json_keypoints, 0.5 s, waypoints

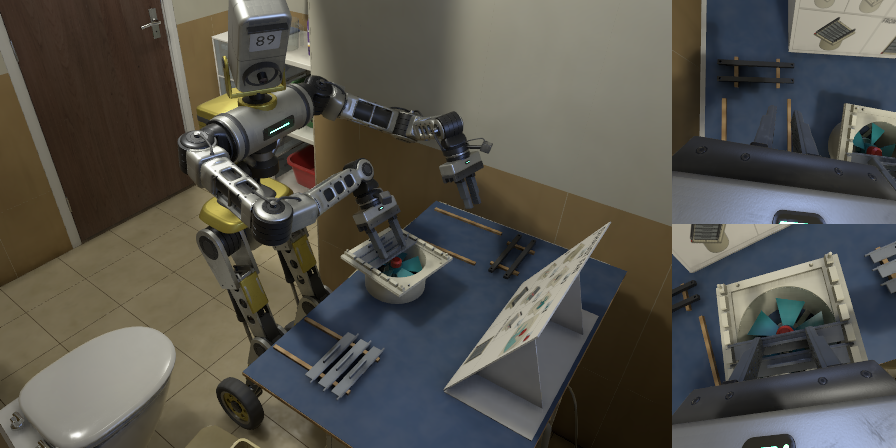R 478 -3 952, 58 -8 -81, -16 -99 -2, 59. L 579 221 1013, 49 -10 -86, -20 -98 0, 22. Base. Camera 1047 -948 1810, -51 64 -58, 79 61 -1
{"right": {"points": [408.8, 6.6, 1050.0, 484.3, 36.1, 953.1, 471.6, -42.0, 951.7]}, "left": {"points": [519.7, 232.9, 1117.1, 574.5, 200.0, 1013.4, 583.0, 241.1, 1013.3]}, "base": [0.0, 0.0, 0.000]}

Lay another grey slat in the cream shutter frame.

{"right": {"points": [409.3, 6.3, 1049.3, 485.2, 42.3, 952.0, 470.5, -48.6, 950.5]}, "left": {"points": [519.4, 232.6, 1117.0, 574.3, 199.8, 1013.3, 582.7, 240.8, 1013.2]}}
